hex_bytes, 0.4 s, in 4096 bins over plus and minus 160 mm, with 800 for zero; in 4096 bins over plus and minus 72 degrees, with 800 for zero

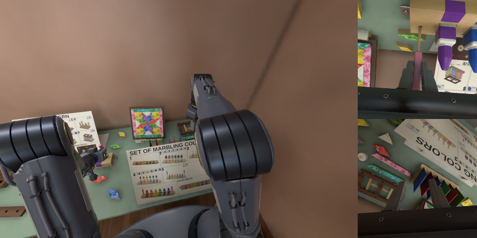R 85 425 419, 0 100 0, -66 0 -75, 40. L -448 610 392, -16 60 78, -98 0 -20, 13. Base. Camera 732, 0 67 74, 100 0 0

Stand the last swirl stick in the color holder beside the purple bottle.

800800800800800800A278627EF841800800800ECE800800800
